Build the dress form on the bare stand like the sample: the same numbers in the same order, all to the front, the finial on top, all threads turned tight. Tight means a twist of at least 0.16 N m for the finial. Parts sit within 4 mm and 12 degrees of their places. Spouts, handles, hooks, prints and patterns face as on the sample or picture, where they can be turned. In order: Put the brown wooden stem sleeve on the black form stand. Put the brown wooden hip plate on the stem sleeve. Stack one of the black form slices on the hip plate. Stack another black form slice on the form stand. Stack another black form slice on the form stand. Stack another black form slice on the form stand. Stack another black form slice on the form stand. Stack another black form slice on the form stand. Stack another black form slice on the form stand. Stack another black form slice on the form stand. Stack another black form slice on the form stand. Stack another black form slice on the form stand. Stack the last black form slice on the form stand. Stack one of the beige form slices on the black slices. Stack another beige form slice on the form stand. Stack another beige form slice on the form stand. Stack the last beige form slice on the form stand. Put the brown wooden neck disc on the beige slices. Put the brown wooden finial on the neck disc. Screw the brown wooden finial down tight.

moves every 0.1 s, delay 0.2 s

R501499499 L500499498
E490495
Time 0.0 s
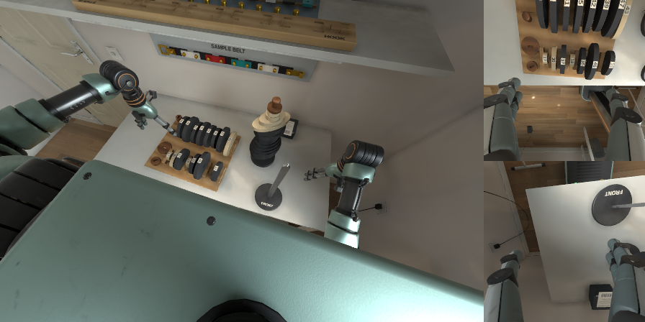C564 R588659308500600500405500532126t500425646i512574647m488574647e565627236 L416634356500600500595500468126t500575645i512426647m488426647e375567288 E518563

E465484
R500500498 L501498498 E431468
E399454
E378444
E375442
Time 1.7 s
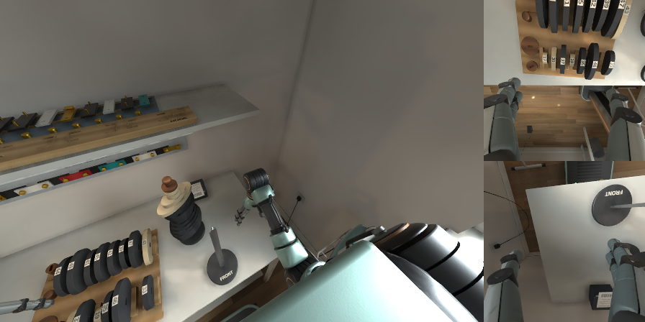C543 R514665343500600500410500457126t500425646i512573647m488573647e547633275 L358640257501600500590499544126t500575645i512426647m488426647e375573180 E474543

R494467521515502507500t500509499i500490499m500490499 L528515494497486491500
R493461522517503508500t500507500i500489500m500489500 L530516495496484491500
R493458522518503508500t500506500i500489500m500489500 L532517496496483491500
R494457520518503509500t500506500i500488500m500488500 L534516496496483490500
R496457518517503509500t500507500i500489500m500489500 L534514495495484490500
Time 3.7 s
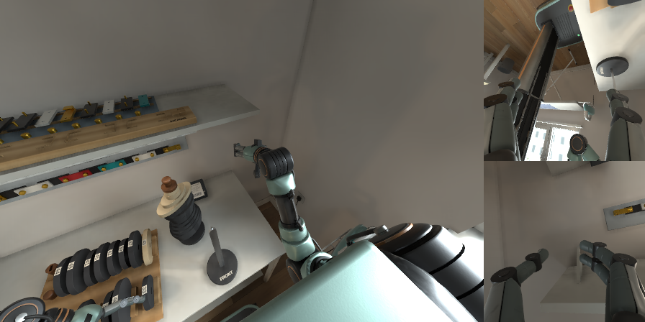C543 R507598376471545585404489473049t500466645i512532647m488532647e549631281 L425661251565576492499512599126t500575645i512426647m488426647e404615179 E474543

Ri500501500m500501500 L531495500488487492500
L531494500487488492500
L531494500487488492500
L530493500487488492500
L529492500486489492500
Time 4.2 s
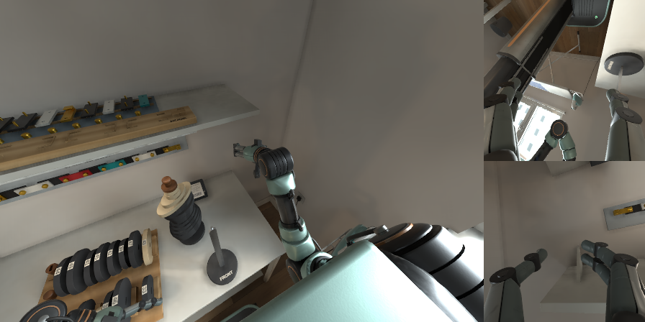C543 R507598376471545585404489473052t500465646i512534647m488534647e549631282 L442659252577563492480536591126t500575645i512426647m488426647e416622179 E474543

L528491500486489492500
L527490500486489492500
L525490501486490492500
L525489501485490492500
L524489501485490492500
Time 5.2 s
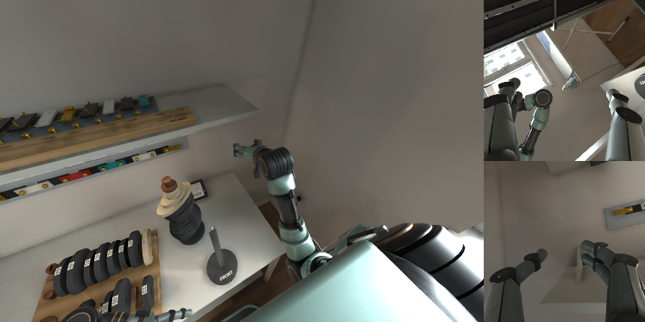C543 R507598377471545585404489473052t500465646i512534647m488534647e549631282 L469648253593536499468583546126t500575645i512426647m488426647e440628179 E474543

L517487501484492492500
L516487501484492492500
L516486502484492492500
L514486502484492492500
L513487502484492492500
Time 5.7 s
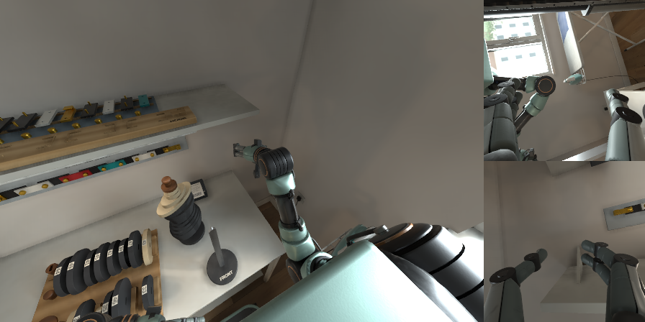C543 R507598377471545585404489473052t500465646i512534647m488534647e549631282 L477641254597523505476596516126t500575645i512426647m488426647e450627178 E474543

L512487502484492492500
L511486502484493492500
L509487502484493492500
L508487502484492491500
L507487502484492491500
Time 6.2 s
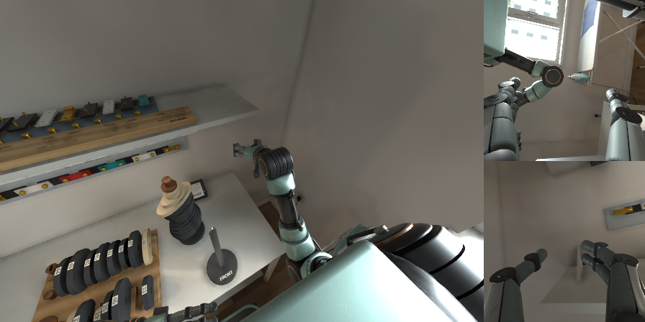C543 R507598377471545585404489473052t500465646i512534647m488534647e549631282 L484634256598512514490598484126t500575645i512426647m488426647e459626176 E474543

L506488502485493492500
L505488501484493491500
L504488502484493491500
L503489502484493491500
L501489502485493491500
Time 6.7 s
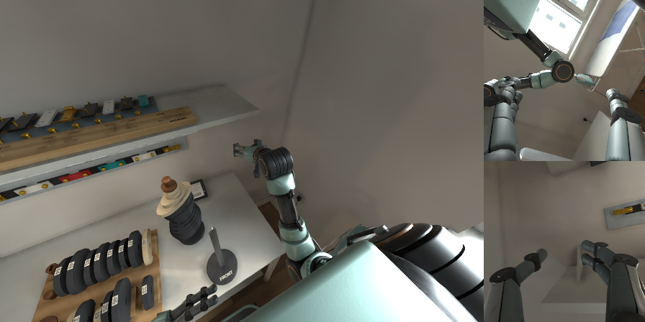C543 R507598377471545585404489473052t500465646i512534647m488534647e549631282 L487627258597502525510589455126t500575645i512426647m488426647e464623172 E474543

L500490502485493491500
L499490502485492491500
L498490502485492491500
L496491501485492490500
L495493501485492491500
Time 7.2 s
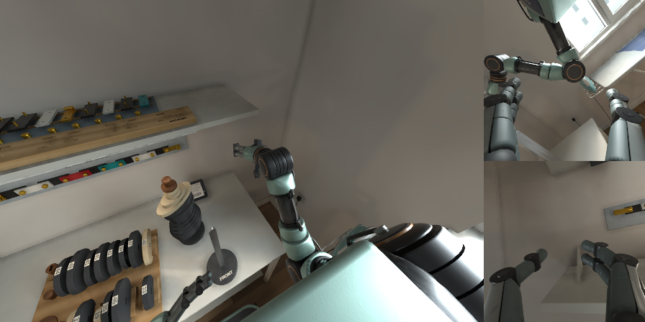C543 R507598377471545585404489473052t500465646i512534647m488534647e549631282 L487622260593496537528572437126t500575645i512426647m488426647e467619167 E474543

L494494501486492492500
L493495501487492492500
L493496500490493494500
L495497499493495496500
L497498499496497498500
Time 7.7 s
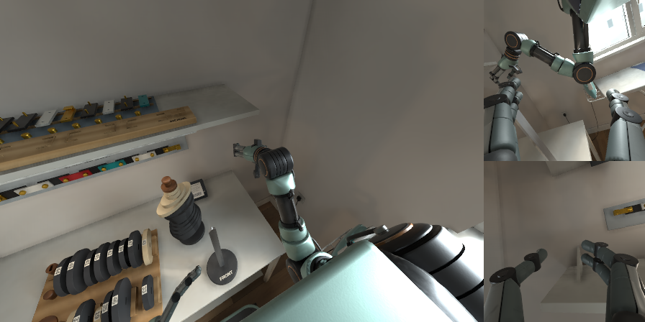C543 R507598377471545585404489473052t500465646i512534647m488534647e549631282 L484619262586494551548547426126t500575645i512426647m488426647e465613159 E474543

hold
hold
hold
L501500499
hold
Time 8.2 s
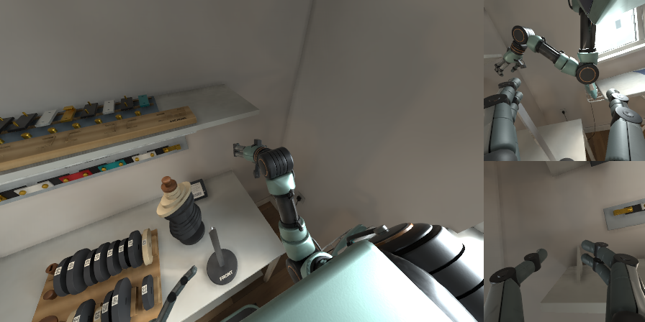C543 R507598377471545585404489473052t500465646i512534647m488534647e549631282 L482618262583495556553540425126t500575645i512426647m488426647e462611156 E474543

hold
R501498498
hold
hold
hold
B500503502
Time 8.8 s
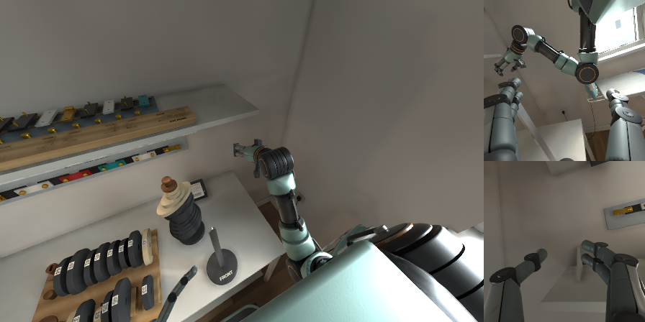C543 R507597376471545585404489473052t500465646i512534647m488534647e549631282 L482618262583495556553540425126t500575645i512426647m488426647e463611156 E474543

B499511506
B498523512
B497535519
B496546525
R492497495 B495555530
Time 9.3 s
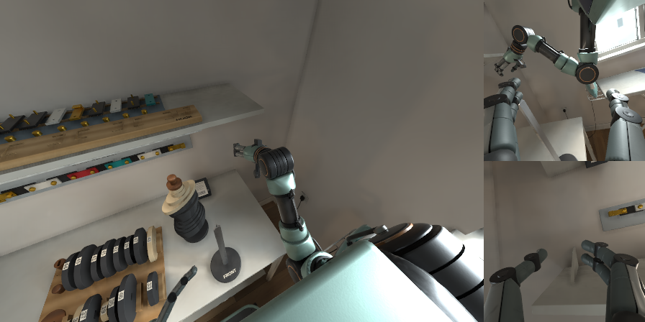C543 R506598376471545584404488473052t500465646i512534647m488534647e548631281 L481618262583495556553540425126t500575645i512426647m488426647e461611156 E474543

R495498496 B495561533
B494565536
B493567537
B493565536
B494563535
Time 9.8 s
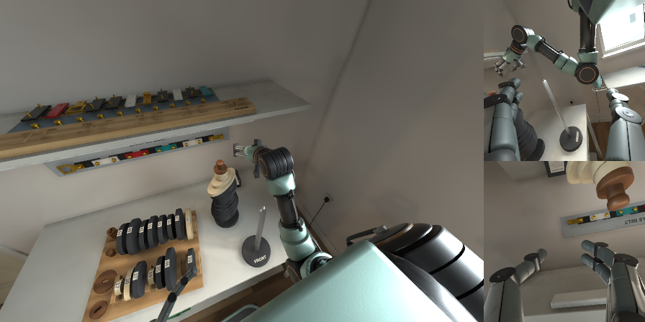C543 R507598376471545584404489473052t500465646i512534647m488534647e549631281 L482618262583495556553540425126t500575645i512426647m488426647e463611156 E474543

B495557532
B495551528
B496541523
B498530517
B499517510
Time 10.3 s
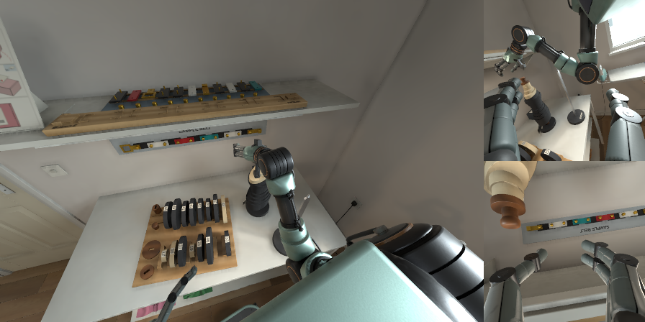C543 R507597377472545585404489474052t500465646i512534647m488534647e553631283 L483618262583494556553540425126t500575645i512426647m488426647e466611158 E474543

B500508505
B503508505
B507517511
B511530518
B514542525
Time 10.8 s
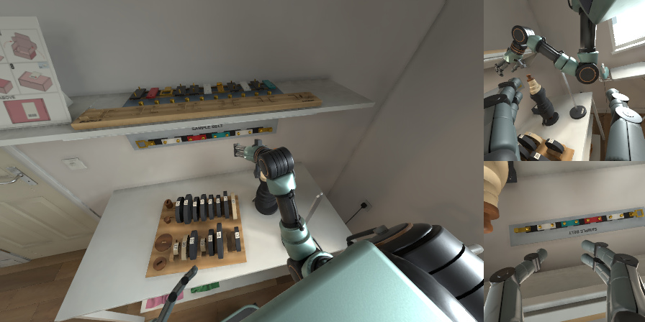C543 R507598377471545585404488474052t500465646i512534647m488534647e548631282 L482618262583495556553540425126t500575645i512426647m488426647e462611156 E474543

B517551530
B519558535
B520561537
B520564539
B520563538
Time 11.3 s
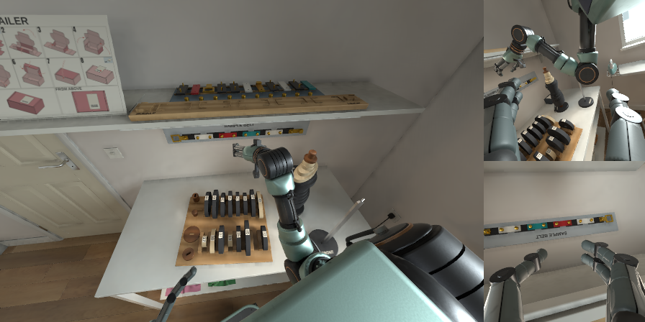C543 R507597376471545584404489473052t500465646i512534647m488534647e553631281 L482618262583494556553540425126t500575645i512426647m488426647e465611157 E474543

B519559536
B518554533
B516547529
B512537523
B509526517
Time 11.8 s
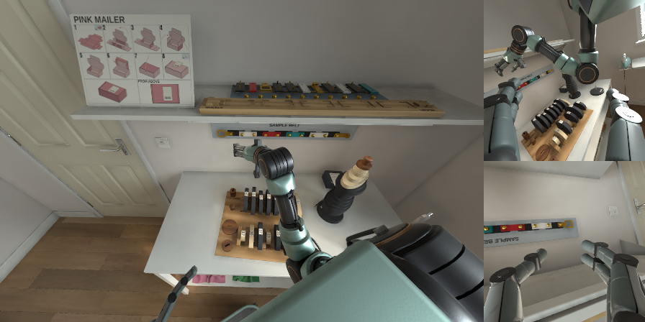C543 R507598376471545585404489474052t500465646i512534647m488534647e553631281 L483618262583494556553540425126t500575645i512426647m488426647e466611157 E474543

B505514509
hold
hold
hold
hold
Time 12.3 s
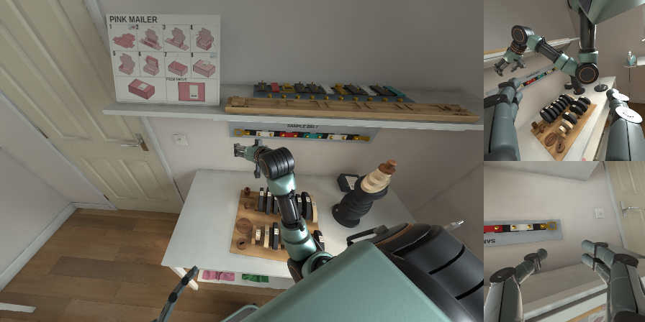C543 R508598376472545585404489474052t500465646i512534647m488534647e550631282 L483618262583494556553540425126t500575645i512426647m488426647e464611156 E474543

hold
hold
hold
hold
hold
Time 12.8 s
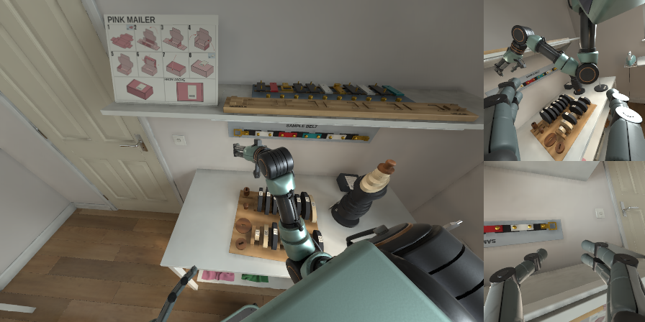C543 R507598376471545585404489473052t500465646i512534647m488534647e549631282 L482618262583494556553540425126t500575645i512426647m488426647e463611156 E474543

R502501499 L501501499
R500505499e500506500 L500505499e500506500
R499512499e499513501 L500512499e501513500
R499519499e499520500 L500519499e501520500
R500523499e501522498 L500524499e501522501
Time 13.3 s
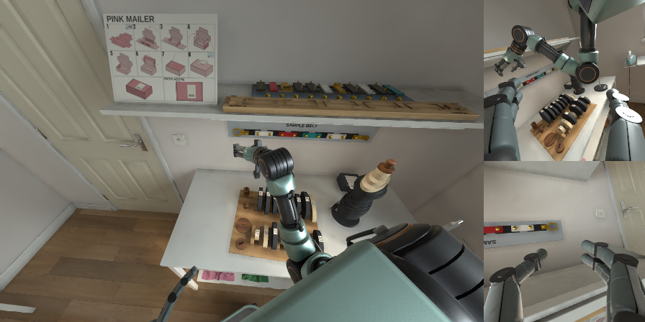C543 R507598376471545584404489473052t500465646i512534647m488534647e549631281 L482619262583495556553540425126t500575645i512426647m488426647e462610156 E474543

R501526499e502523496 L501526500e501523501
R501524499e502522497 L501524500e501522501
R501521499e501521499 L500522499e500521500
R500520499e500521501 L500521499e499521500
R500519499e500521501 L500520499e500521500
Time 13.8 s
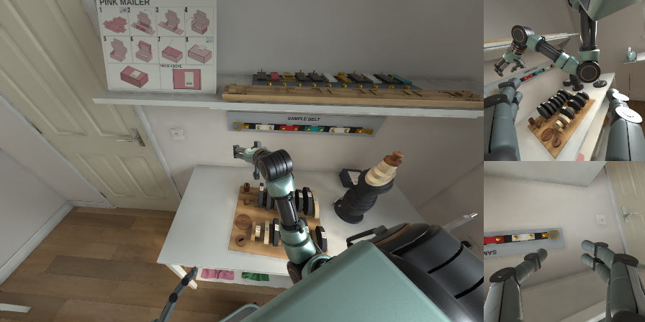C543 R507600376471545584404489473052t500465646i512534647m488534647e549632280 L482620262583495556553540425126t500575645i512426647m488426647e463611156 E474543

R500519500e500520501 L500519499e500521500
R501518500e500520502 L500518499e500520499
R501519499e500521501 L501519499e500521500
R500520499e499521500 L501521499e500522500
R500519499e499521501 L500520499e500521500
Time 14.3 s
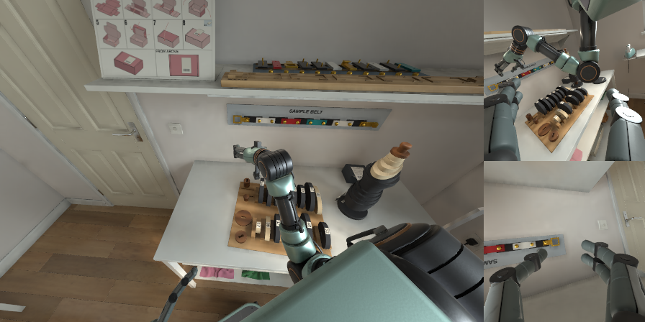C543 R507599377471545585404489474052t500465646i512534647m488534647e549631280 L482620262583494556553540425126t500575645i512426647m488426647e463610156 E474543

R500515499e498520504 L500515499e499520499
R500508499e498514505 L500508499e499514499
hold
hold
hold
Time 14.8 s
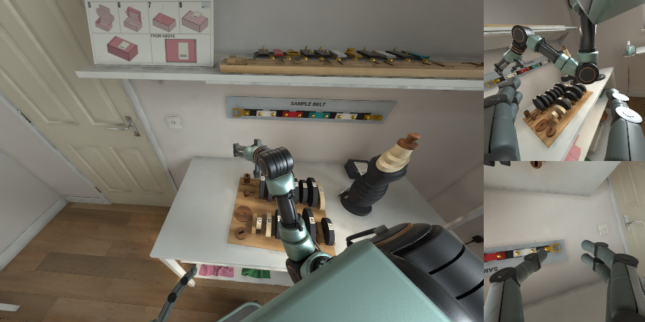C543 R507597376471545585404489473052t500465646i512534647m488534647e548631282 L482618262583495556553540425126t500575645i512426647m488426647e463611156 E474543

hold
hold
R501506508501502500500
R501514518502504501500
R502527523500504500500
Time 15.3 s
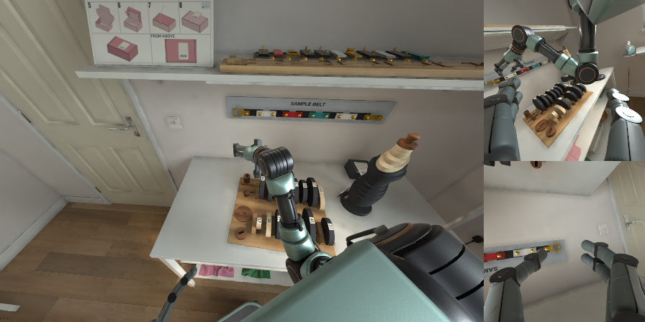C543 R507598377471545585404489474052t500465646i512534647m488534647e548631282 L482618262583495556553540425126t500575645i512426647m488426647e462611156 E474543

R503538523497504498500
R504547520495504496500
R505550516494504495500
R506553511493503495500
R507552508492503494500
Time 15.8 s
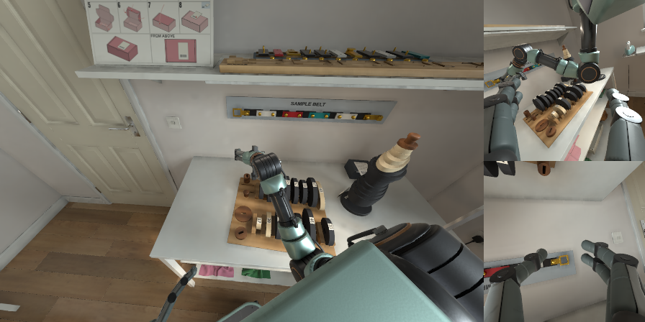C543 R508616388479549585402491481052t500465646i512534647m488534647e551632281 L482618262583495556553540425126t500575645i512426647m488426647e462611156 E474543

R508549504492502495500
R507545502493502495500
R507536499494502496500
R504525498495501497500
R503513498
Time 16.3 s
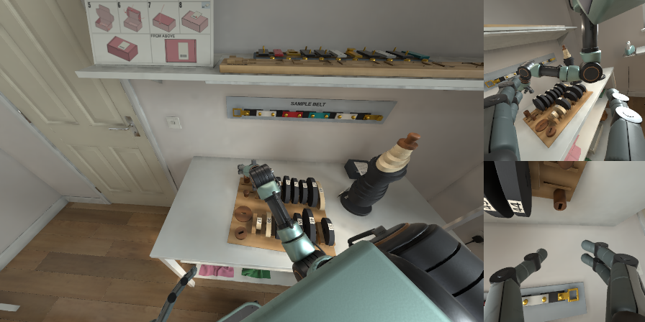C543 R512643392488562578401498487052t500465646i512534647m488534647e553632279 L482618262583495556553540425126t500575645i512426647m488426647e462611156 E474543

R501503499
hold
hold
R499503509
R498508519
R496513529
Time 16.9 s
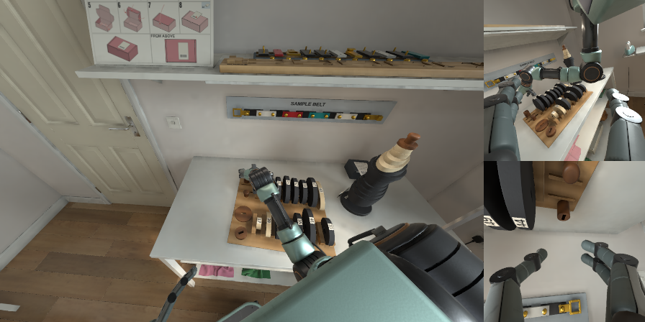C543 R513648391490565576401500487052t500465646i512534647m488534647e553632279 L482618262583495556553540425126t500575645i512426647m488426647e462611156 E474543

R496517536
R496522535500501499500
R497527530
R498534519
R500539508
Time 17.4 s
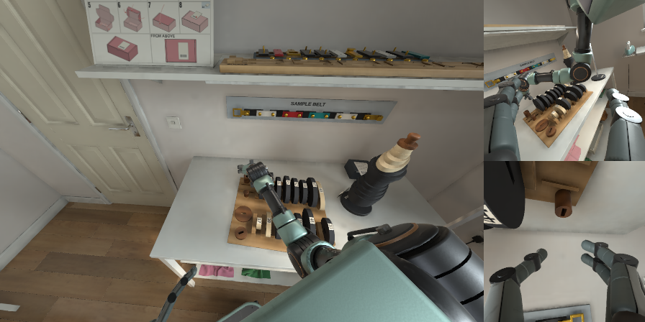C543 R511656407491565576401500488052t500465646i512534647m488534647e549628291 L482618262583495556553540425126t500575645i512426647m488426647e462611156 E474543

R500541500
R500538499
R500530499
R500521499
R500510499
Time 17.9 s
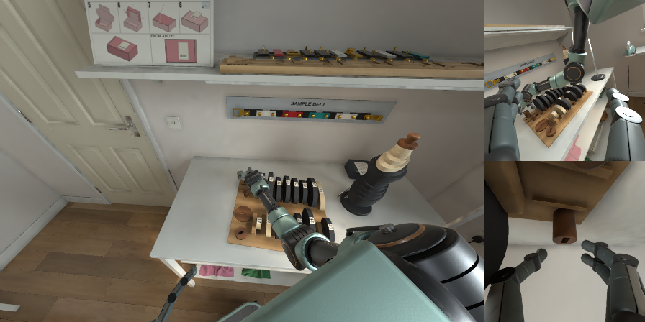C543 R510674412491565576401501488052t500465646i512534647m488534647e546626295 L482618262583495556553540425126t500575645i512426647m488426647e462611156 E474543

hold
hold
hold
hold
R500501498t500508500i500492500m500492500
R500502497501499501500t500512500i500488500m500488500
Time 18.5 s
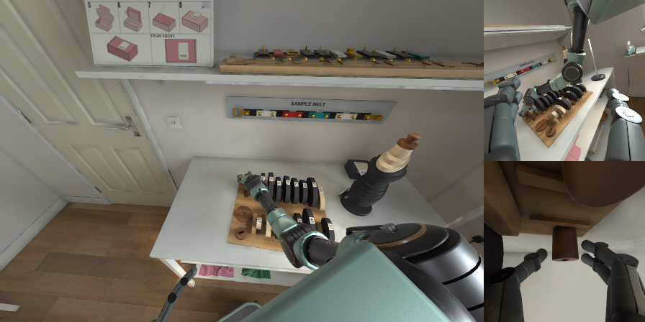C543 R510682412491565576401501488052t500465646i512534647m488534647e545626296 L482618262583495556553540425126t500575645i512426647m488426647e462611156 E474543

Rt500512500i500488500m500488500
Rt500504499i500497499m500497499
Rt500514495i500491497m500490497
Rt500525490i500482494m500482494
Rt500529487i500478492m500478492
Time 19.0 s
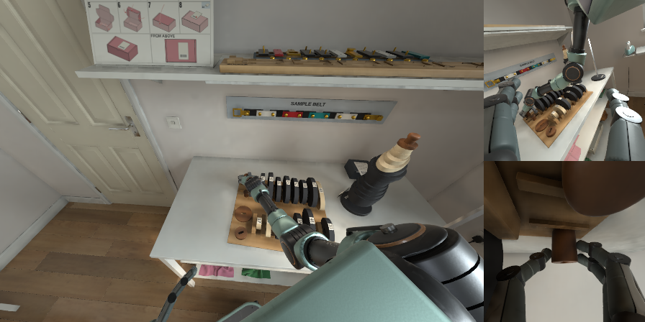C543 R510683412490564576401500487036t500472646i512526647m488526647e546626296 L482618262583495556553540425126t500575645i512426647m488426647e462611156 E474543

R500497499
R500489499t500528488i500477492m500476492
R500479499
R501466499
R501455499
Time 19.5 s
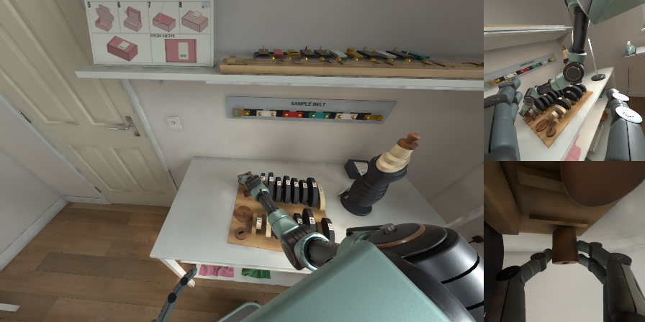C543 R510680411490564576401500487033t500475645i512525646m488525646e546626295 L482618262583495556553540425126t500575645i512426647m488426647e462611156 E474543

R500448500
R500448499500501500500
R500446500501502500500
R500446499501502500500
R501447498501502501500
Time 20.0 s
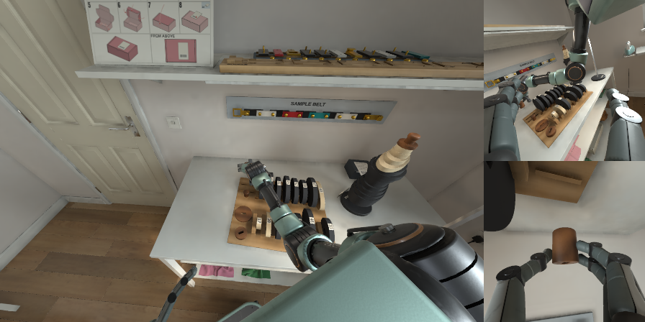C543 R510656411491564576401500488033t500475645i512525646m488525646e548627294 L482618262583495556553540425126t500575645i512426647m488426647e462611156 E474543

R502446497501503501500
R504448495501504501500
R505446494502505501500
R507448493501505501500
R509448492501505501500
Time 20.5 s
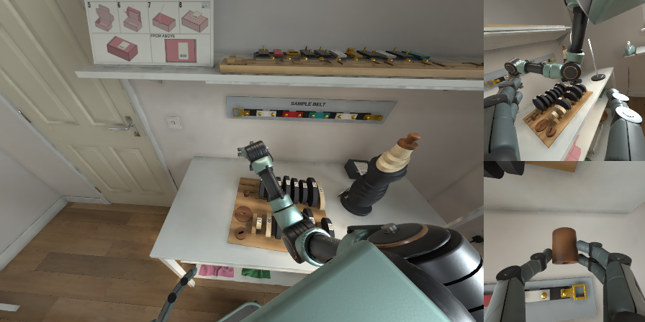C543 R512628410494563578400499493033t500475645i512525646m488525646e547624299 L482618262583495556553540425126t500575645i512426647m488426647e462611156 E474543

R511449491501505501500
R512449491501506501500
R513452492501507501500
R513457493500507501500
R511466495500506501500
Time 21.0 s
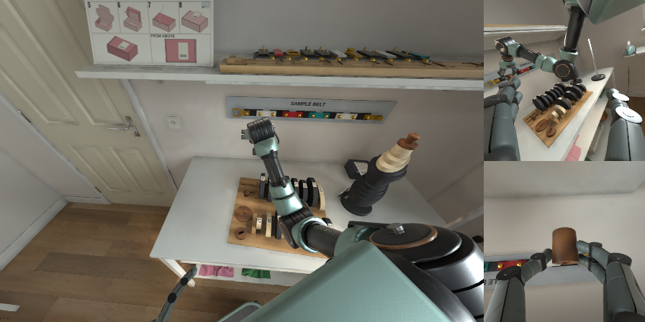C543 R517602406500561579400497503033t500475645i512525646m488525646e545619307 L482618262583495556553540425126t500575645i512426647m488426647e462611156 E474543

R509477497500505501500
R506487498
hold
hold
hold
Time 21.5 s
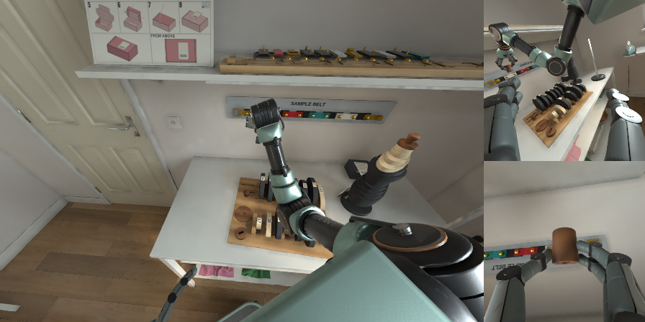C543 R522589405506561579401495511033t500475645i512525646m488525646e544614314 L482618262583495556553540425126t500575645i512426647m488426647e462611156 E474543

B500500498
B500501491
B500503481
B500504470
L500499499 B501505461
B501506451
B501508444
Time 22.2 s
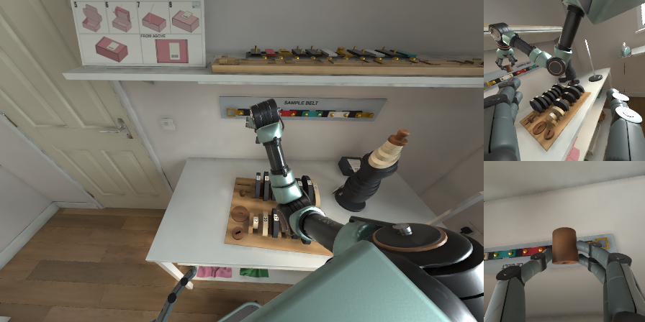C543 R522589405506561579401495511033t500475645i512525646m488525646e543614314 L482618262583495556553540425126t500575645i512426647m488426647e462611155 E474543

B501509436
B501509430
B501510424
B501510422
B501511420
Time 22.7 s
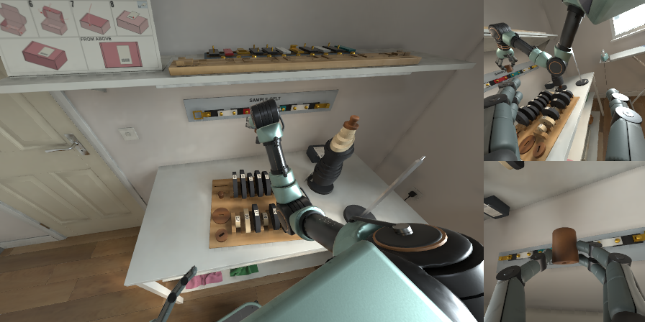C543 R522589405506561579401495511033t500475645i512525646m488525646e544614314 L482618262583495556553540425126t500575645i512426647m488426647e463611156 E474543

B502511418
B502511418
B501510421
B501510422
B501509429
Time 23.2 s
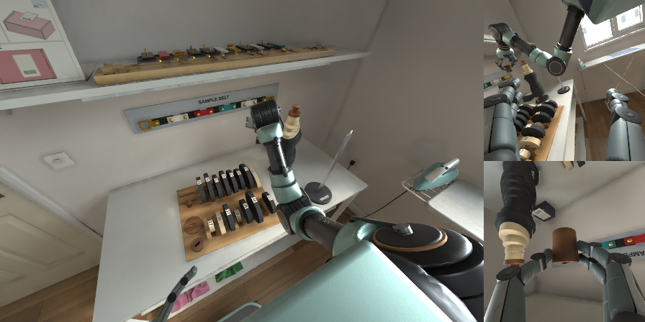C543 R522589405506561579401495511033t500475645i512525646m488525646e544614314 L482618262583495556553540425126t500575645i512426647m488426647e462611156 E474543

B501509433
B501508441
B501507447
B501506456
B500505465
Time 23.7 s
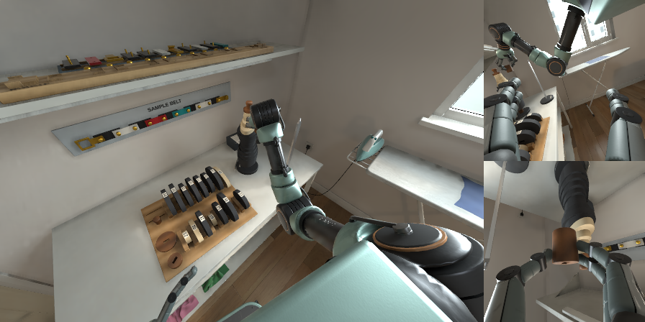C543 R522589405506561579401495511033t500475645i512525646m488525646e543614314 L482618262583495556553540425126t500575645i512426647m488426647e462611156 E474543

B500503474
B500501486
hold
hold
hold
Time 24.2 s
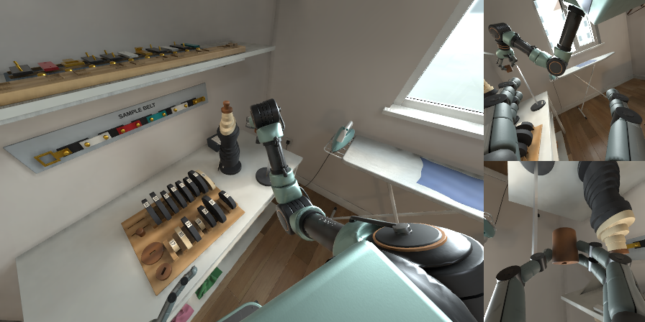C543 R522589405506561579401495511033t500475645i512525646m488525646e544614314 L482618262583495556553540425126t500575645i512426647m488426647e463611156 E474543

hold
hold
R504490498500502500500
R509480499500505501500
R515469503500508501500
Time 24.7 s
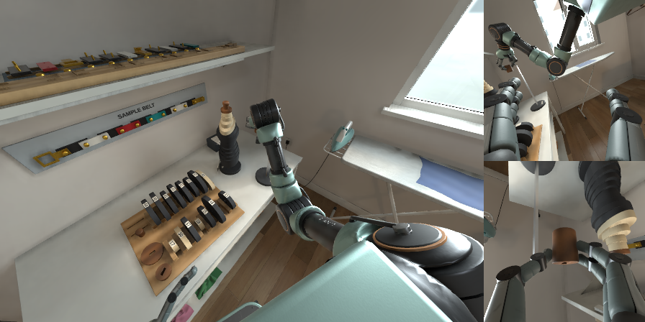C543 R522589405506561579401495511033t500475645i512525646m488525646e544614314 L482618262583495556553540425126t500575645i512426647m488426647e463611156 E474543

R520464507499511500500t500527489i500476492m500475491
R524463514498513500500
R526466521498514499500
R526473526498513498500
R523481526498510498500
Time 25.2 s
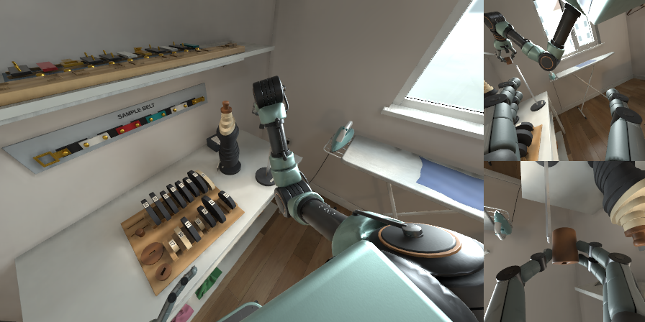C543 R530574408518562576404495527033t500475645i512525646m488525646e542603324 L482618262583495556553540425126t500575645i512426647m488426647e463611156 E474543

R518489521498507498500
R512494514499505498500
R506497506
hold
hold
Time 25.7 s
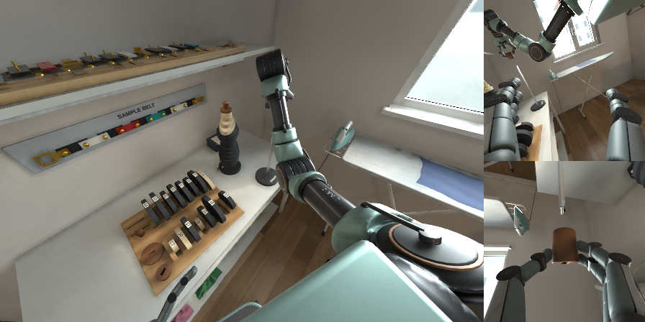C543 R541566420533565569410499543033t500475645i512525646m488525646e542589332 L482618262583495556553540425126t500575645i512426647m488426647e462611155 E474543

hold
R500509500499499501500
R500519501497499501500
R501523501497499501500
R501519500498500502500
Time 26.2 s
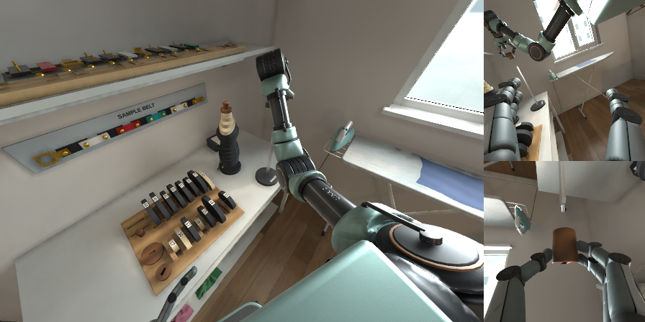C543 R542567421532565569410499543033t500475645i512525646m488525646e543589332 L482618262583495556553540425126t500575645i512426647m488426647e463611156 E474543

R501511499
hold
hold
hold
hold
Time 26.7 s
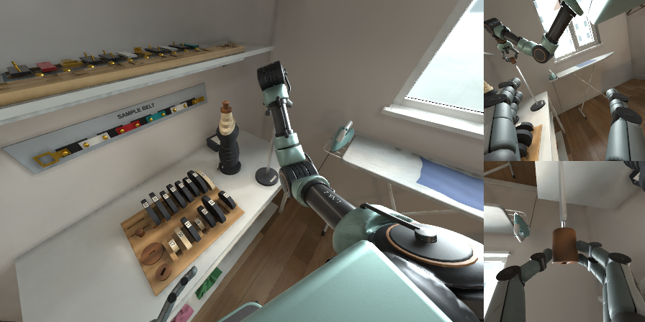C543 R542575421531568567410499543033t500475645i512525646m488525646e545593331 L482618262583495556553540425126t500575645i512426647m488426647e462611155 E474543

R500500498
R500502498
R500505498
R500508498
R500510499
R500510499
